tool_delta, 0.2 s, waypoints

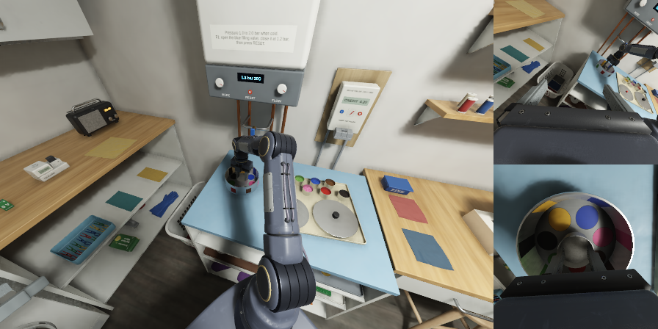R -26 665 648, 0 100 0, 89 0 -46, 43. L -453 401 82, 14 41 90, 94 -35 1, 110. Base. Head -41 41. Camera 1488, 0 66 75, 100 0 0

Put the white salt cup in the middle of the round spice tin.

R500500502500500500494 L500500500 B500500500 E501500
